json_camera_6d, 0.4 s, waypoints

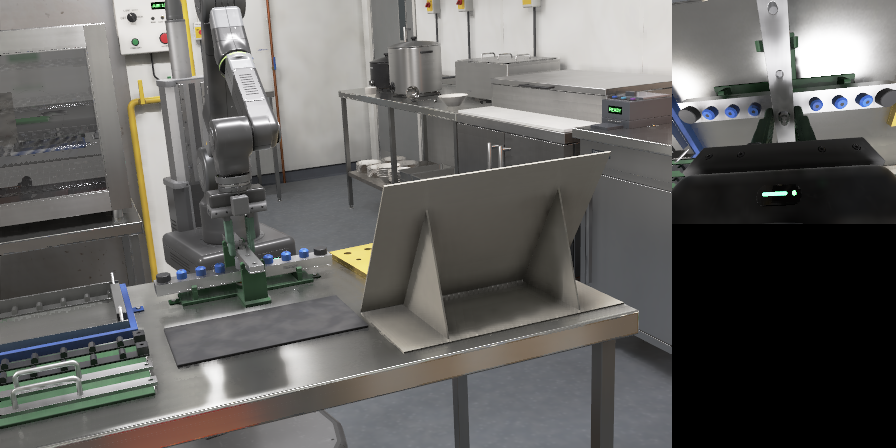R -189 48 1556, 8 96 26, 94 -16 30, 28. Base. Camera 524, -8 -96 -26
{"arm": {"position": [-0.189, 0.048, 1.556], "rotation": [-0.325, -0.223, 0.919, 0.943, -0.156, 0.295], "gripper": 0.028}, "base": [0.000, 0.000, 0.000]}

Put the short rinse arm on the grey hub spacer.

{"arm": {"position": [-0.189, 0.048, 1.557], "rotation": [-0.323, -0.222, 0.920, 0.943, -0.155, 0.294], "gripper": 0.043}, "base": [0.000, 0.000, 0.000]}
